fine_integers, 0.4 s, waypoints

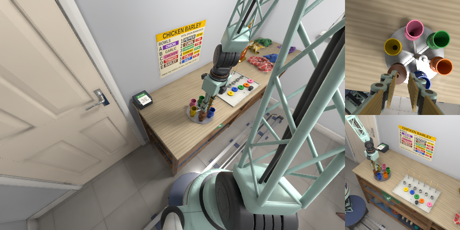R 515 -50 150, 0 0 -100, 57 -82 0, 27. Base. Camera 52 206 736, 58 -4 -81, -7 -100 0
51543,-5048,14970,29954,9383,53,2735,0,0,0

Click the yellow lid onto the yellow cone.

61517,-17377,13928,29974,9386,43,3234,-3,2,0
